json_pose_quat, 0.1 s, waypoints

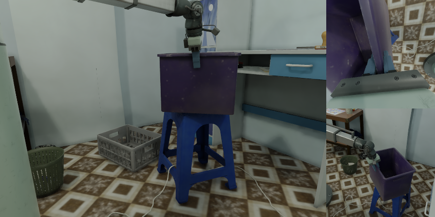R 48 -810 701, 13 -24 -96, -67 70 -26, 20. Camera -677 -149 758, 81 -53 -26, -55 -83 -2
{"arm": {"position": [0.048, -0.810, 0.701], "rotation": [0.013, -0.364, 0.921, -0.138], "gripper": 0.020}}

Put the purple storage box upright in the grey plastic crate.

{"arm": {"position": [0.048, -0.810, 0.731], "rotation": [0.020, -0.367, 0.917, -0.153], "gripper": 0.000}}
